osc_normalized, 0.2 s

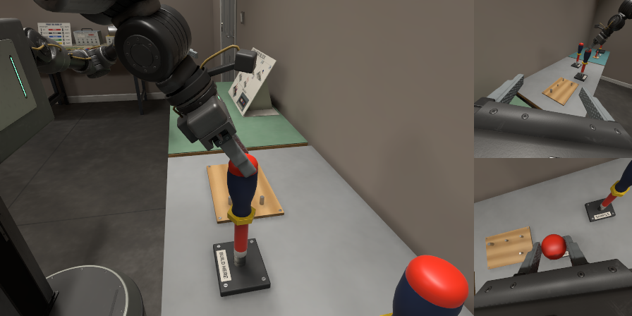R 628 -273 1069, 55 2 -84, 3 -100 0, 47. L 509 341 1115, 61 -78 -16, -79 -59 -17, 110. Camera 564 -638 1286, 13 85 -50, 99 -14 1

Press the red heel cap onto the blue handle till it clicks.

[0.005, -0.001, -0.005, 0.000, 0.000, 0.000, -0.11, 0.000, 0.000, 0.000, 0.000, 0.000, 0.000, -1.00]
